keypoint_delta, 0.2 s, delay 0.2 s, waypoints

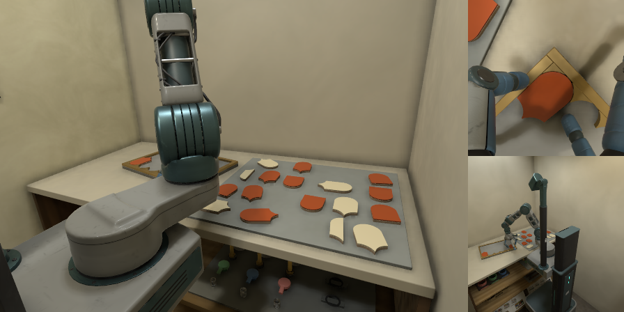R -160 338 845, 8 99 -8, -78 11 61, 67, tips 0 -42 157, 123 0 140, 0 44 158, -122 0 140. Base. Camera 379, -2 33 94, 100 5 0

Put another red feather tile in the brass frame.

R522479475488500495506498502t500499500i501500499m500498500r498500498 B500500500
